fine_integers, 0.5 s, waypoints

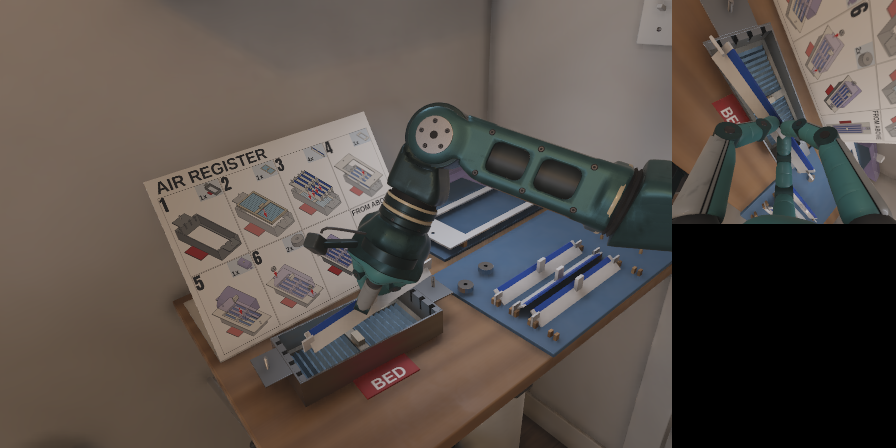R 382 230 129, 51 9 -85, 63 -72 30, 7, tips 0 -16 152, 4 2 150, -13 8 152. Base. Camera -96 422 525, 83 -27 -49, -37 -92 -12
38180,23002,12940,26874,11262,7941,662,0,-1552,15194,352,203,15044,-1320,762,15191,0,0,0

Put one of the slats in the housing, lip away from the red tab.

37805,24015,9822,27874,9526,7543,0,-100,-352,14595,52,3,14844,-22,-437,14294,1,0,-8
